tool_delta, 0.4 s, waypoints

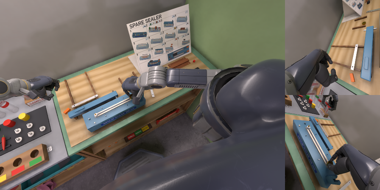R -58 577 333, -2 100 1, -87 -3 49, 1, tips 16 34 124, 16 57 125, 7 43 74, -10 40 67, -21 39 60. L -422 547 326, 0 100 0, -26 0 -97, 8, tips 17 -30 106, 18 -63 107, 7 -43 74, -10 -40 66, -21 -39 59. Base. Head -30 60. Camera 684, 0 86 50, 100 0 0

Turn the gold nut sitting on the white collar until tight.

R495496517503499551502t500501500i499504501m500500499r500499499l500500500 L499498501500500500500t500500499i500500500m500500500r500500500l500500500 B500500500
